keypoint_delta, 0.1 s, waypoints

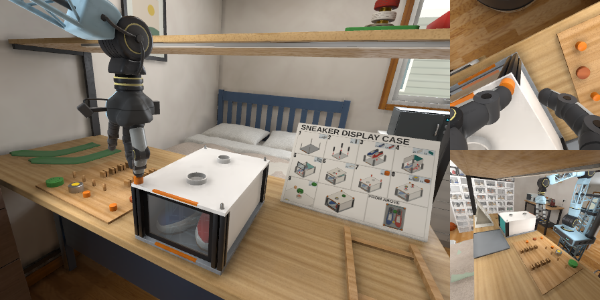R -209 219 519, 0 100 1, -57 -1 82, 32, tips 0 -29 173, 30 124 157, 0 27 178, -30 125 157. Base. Camera 421, 2 31 95, 100 -6 0

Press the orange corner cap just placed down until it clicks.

R504498496489502513493497506t500501505i500500500m500500499r500501499 B500500500
